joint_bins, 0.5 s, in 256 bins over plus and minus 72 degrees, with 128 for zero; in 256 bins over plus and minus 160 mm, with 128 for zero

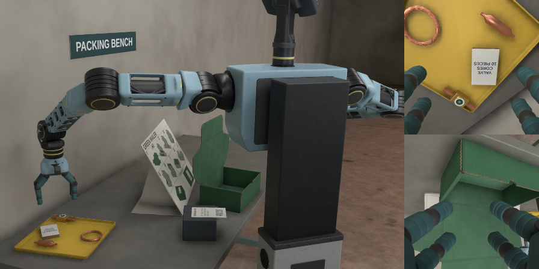R joints 34 71 -54 104 115 -50 -157, 454 -205 972, 17 72 -68, -97 24 2, 35, tips 19 -26 131, 19 26 131, -19 25 131, -19 -25 131. L joints 33 99 -70 77 108 -58 -109, 293 655 922, 0 0 -100, -12 99 0, 87, tips 19 52 131, 19 -52 131, -19 -52 131, -19 52 131. Torso joints 792. Base. Camera -1128 615 1493, 92 -29 -26, -30 -96 2

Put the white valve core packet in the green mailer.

129 128 128 128 127 128 129 80 128 128 128 128 128 128 128 128 128 128 128 128 128 127 128 126 129 128 127 200 128 128 128 128 128 128 128 128 128 128 128 128 128 129 131 127
